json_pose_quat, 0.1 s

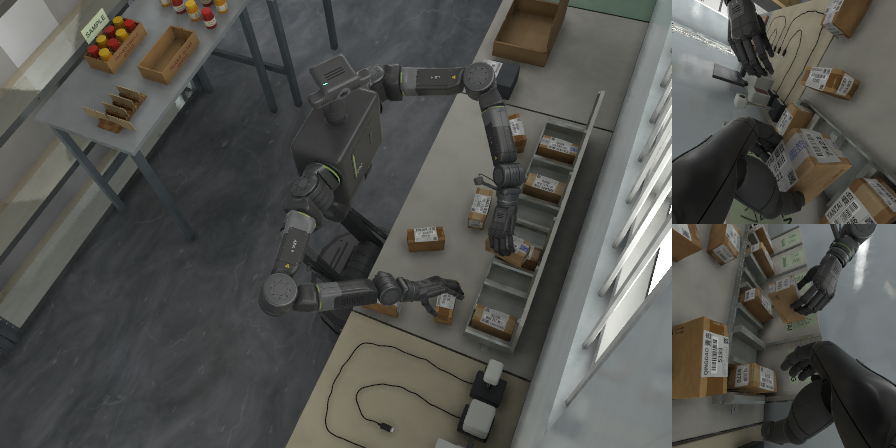R 451 -301 193, 56 -9 -82, 43 88 19, 69, tips 15 5 124, 21 89 125, 4 89 125, -12 90 121, -27 91 109. L 551 -50 203, 40 -6 -91, 16 99 0, 52, tips 15 -11 125, 21 -78 126, 4 -77 125, -12 -77 121, -27 -73 109. Base. Camera 656 -985 1888, -32 41 -86, 89 43 -12
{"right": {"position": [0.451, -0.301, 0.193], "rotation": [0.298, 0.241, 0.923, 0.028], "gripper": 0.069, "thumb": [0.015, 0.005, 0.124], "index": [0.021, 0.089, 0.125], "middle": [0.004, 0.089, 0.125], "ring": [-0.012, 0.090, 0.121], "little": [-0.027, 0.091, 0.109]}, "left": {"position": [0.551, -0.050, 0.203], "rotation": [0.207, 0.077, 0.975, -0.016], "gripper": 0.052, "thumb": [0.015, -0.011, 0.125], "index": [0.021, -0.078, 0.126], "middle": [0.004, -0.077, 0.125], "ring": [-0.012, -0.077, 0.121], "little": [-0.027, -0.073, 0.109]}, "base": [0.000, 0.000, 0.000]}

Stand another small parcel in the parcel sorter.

{"right": {"thumb": [0.015, 0.004, 0.124], "middle": [0.004, 0.088, 0.125], "little": [-0.028, 0.091, 0.109]}, "left": {"position": [0.568, -0.073, 0.178], "rotation": [0.207, 0.016, 0.978, -0.002], "gripper": 0.037, "thumb": [0.015, -0.025, 0.123], "index": [0.020, -0.071, 0.125], "middle": [0.004, -0.072, 0.124], "ring": [-0.011, -0.076, 0.121]}}
